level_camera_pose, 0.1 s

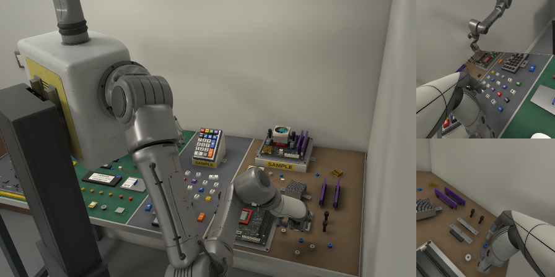R 191 830 866, 3 98 20, 99 -1 -13, 11, tips 16 31 122, 18 69 124, 7 47 80, -11 43 71. L -215 747 1274, 1 100 0, -76 0 65, 104, tips 9 10 133, 25 -112 135, 7 -113 135, -11 -113 131. Base. Camera 880, -4 51 86, 100 7 0
R548707466503598520599499487011t500500500i500500500m500500500r500500500 L446687568501600500424500565104t500500500i500500500m500500500r500500500 B500500500

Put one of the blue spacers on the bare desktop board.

R554712463504598518599498490010t500502500i500499500r500501500
